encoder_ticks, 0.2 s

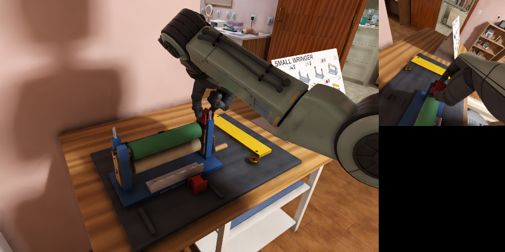R joints -16 23 88 -40 -104 100, 675 23 180, 25 1 -97, -2 -100 -1, 14, tips 20 32 148, 21 76 150, 8 54 76, -13 52 68. Torso joints 768. Base. Camera 219 388 474, 71 -48 -51, -55 -84 2
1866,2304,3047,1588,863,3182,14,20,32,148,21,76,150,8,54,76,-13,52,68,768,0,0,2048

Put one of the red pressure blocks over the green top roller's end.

1861,2283,3068,1581,889,3205,0,22,51,143,24,58,144,8,54,76,-13,52,68,768,0,0,2048
